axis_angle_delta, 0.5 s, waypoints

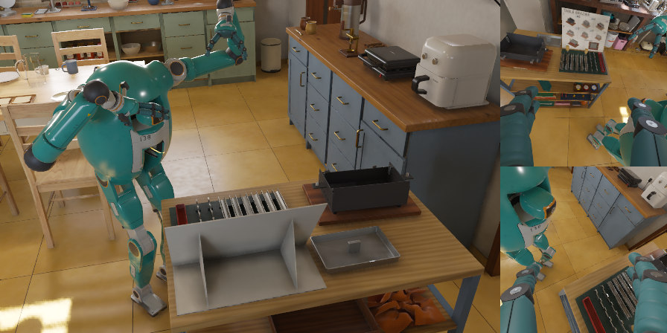R 373 -190 333, -10 75 -65, 86 40 33, 126, tips 0 -75 146, 12 74 147, -12 74 147. L 327 275 430, 49 -58 -65, -69 -72 12, 126, tips 0 75 145, 12 -74 147, -12 -74 147. Base. Camera 1503 -1029 940, -55 67 -51, 78 62 -3

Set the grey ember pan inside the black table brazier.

right position: 0.0 0.0 0.0
left position: 0.0 0.0 0.0
base: 2.3 2.0 0.0
